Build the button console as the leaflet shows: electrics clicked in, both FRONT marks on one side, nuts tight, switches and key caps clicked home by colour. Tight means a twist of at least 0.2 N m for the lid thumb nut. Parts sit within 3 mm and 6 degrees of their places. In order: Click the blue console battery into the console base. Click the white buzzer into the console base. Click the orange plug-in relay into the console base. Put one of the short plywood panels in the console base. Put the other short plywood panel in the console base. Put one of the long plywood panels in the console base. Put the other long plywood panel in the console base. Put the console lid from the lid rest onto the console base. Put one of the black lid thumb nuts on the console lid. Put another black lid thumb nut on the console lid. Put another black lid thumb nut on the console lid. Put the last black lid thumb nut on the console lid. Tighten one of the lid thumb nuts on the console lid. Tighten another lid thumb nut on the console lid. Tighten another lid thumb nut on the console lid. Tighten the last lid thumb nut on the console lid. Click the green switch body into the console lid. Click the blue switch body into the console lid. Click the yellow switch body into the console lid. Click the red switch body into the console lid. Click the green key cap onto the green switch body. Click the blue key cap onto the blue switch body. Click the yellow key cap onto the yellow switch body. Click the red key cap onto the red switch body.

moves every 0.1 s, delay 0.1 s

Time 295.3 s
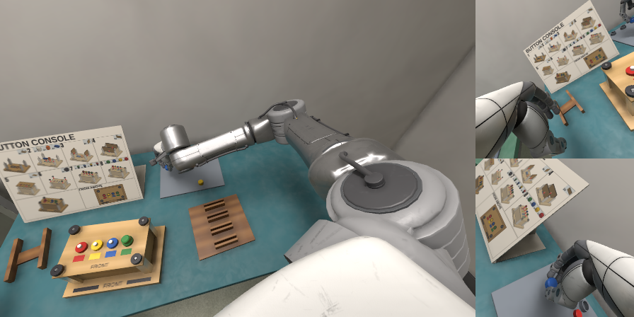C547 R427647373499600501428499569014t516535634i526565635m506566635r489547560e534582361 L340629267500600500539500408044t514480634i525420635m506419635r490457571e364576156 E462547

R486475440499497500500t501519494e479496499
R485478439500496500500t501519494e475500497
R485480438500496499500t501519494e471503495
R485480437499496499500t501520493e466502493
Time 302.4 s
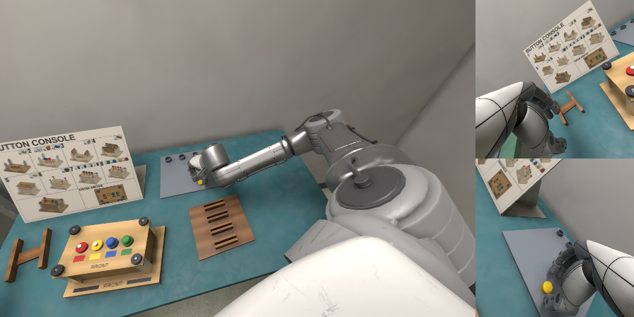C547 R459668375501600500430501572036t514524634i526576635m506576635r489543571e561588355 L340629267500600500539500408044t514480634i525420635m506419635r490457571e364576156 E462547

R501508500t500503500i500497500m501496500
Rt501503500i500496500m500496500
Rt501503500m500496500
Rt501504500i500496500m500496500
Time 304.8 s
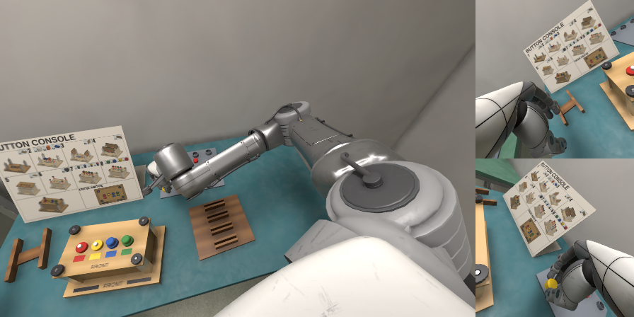C547 R432639341500600501425500567015t516533634i525564635m507564635r489545561e530585359 L340629267500600500539500408044t514480634i525420635m506419635r490457571e364576156 E462547

R460481449499497500500t501518494e441502488
R460481449500497500500t500518494e441501484
R460484449500497500500t500518494m500490496e441500479
R461489449500497501500t500518494e443500475
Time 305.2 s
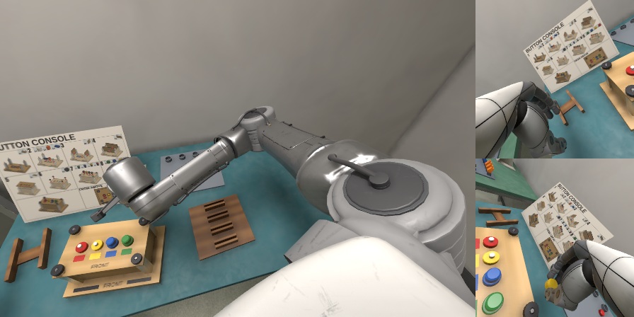C547 R414631320500600500422500563015t516533634i525564635m506564635r489547560e506585353 L340629267500600500539500408044t514480634i525420635m506419635r490457571e364576156 E462547

R465498453500497501500t500518494
R470507461t500518494
R481515475t500518494
R491519487500499501500t500518494
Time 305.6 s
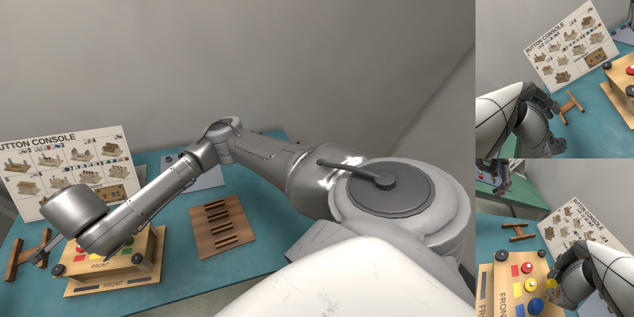C547 R400632302500600500420500560015t516533634i525564635m507564635r489547560e489588342 L341629267500600500539500408044t514480634i525420635m506419635r490457571e365576156 E462547

R499514496t500518494
Rt500518494
Rt499518494
Rt499518494
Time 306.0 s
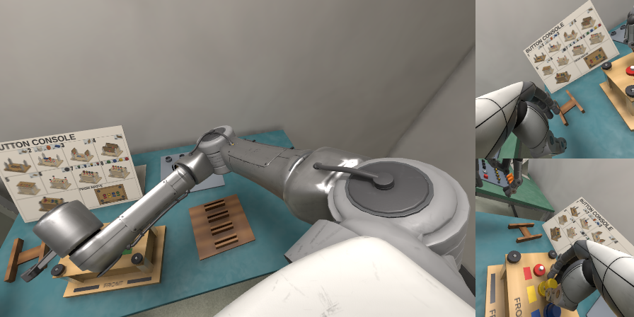C547 R398637300500600500420500560015t516533634i525564635m507564635r489547560e489590341 L341629267500600500539500408044t514480634i525420635m506419635r490457571e365576156 E462547

Rt499518494
R501501500t499518494
R501504501t499518494
R501505500t499518494
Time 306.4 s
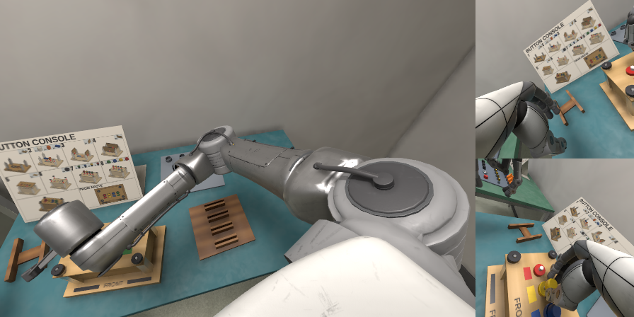C547 R398637300500600500420500560015t516533634i525564635m507564635r489547560e489591341 L341629267500600500539500408044t514480634i525420635m506419635r490457571e365576156 E462547

R501505500t499518494i499492497
R501505500t499518494e499499500
R502505500t499518494m499489495
R502505500t499518494
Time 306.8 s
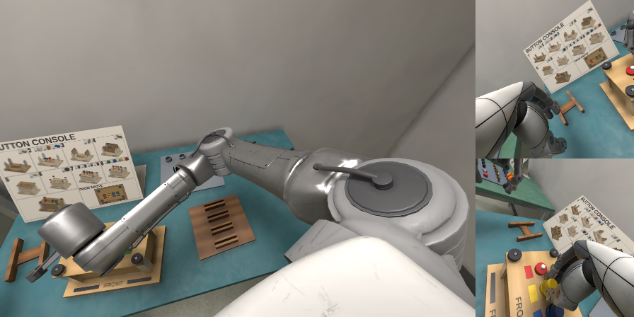C547 R398640300500600500420500560015t516533634i526563635m507564635r489547560e489591341 L341629267500600500539500408044t514480634i525420635m506419635r490457571e365576156 E462547

R502505500t499518494
R502505500t498518494
R502507500t498518495m500490496
Rt498518495
